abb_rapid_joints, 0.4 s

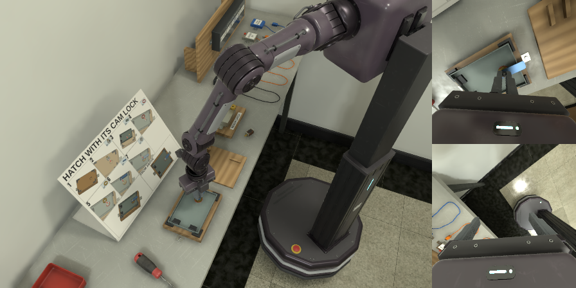R joints 96 80 -121 108 -66 -7 -153, 375 -398 1037, 0 0 -100, -100 0 0, 110. L joints 37 100 -110 89 -17 9 82, 119 607 913, 0 0 -100, -3 -100 0, 8. Torso joints 940. Base. Camera -464 971 2025, 51 -38 -78, -60 -80 1
T_ROB_R: MoveAbsJ [96.1,80.2,-120.5,108.5,-66.0,-6.6,-153.4], vmax, fine, tool0;
T_ROB_R: g_MoveTo 110.0;
T_ROB_L: MoveAbsJ [36.6,99.7,-110.4,88.6,-16.8,9.1,81.8], vmax, fine, tool0;
T_ROB_L: g_MoveTo 7.7;
Set_torso [939.8];
Set_base [0.0,0.0,0.0];

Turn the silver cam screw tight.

T_ROB_R: MoveAbsJ [96.0,80.1,-120.6,108.4,-65.8,-6.7,-153.4], vmax, fine, tool0;
T_ROB_L: MoveAbsJ [35.9,99.2,-110.3,88.5,-16.1,8.6,29.6], vmax, fine, tool0;
T_ROB_L: g_MoveTo 0.0;
Set_torso [941.1];
Set_base [0.0,-0.1,0.0];
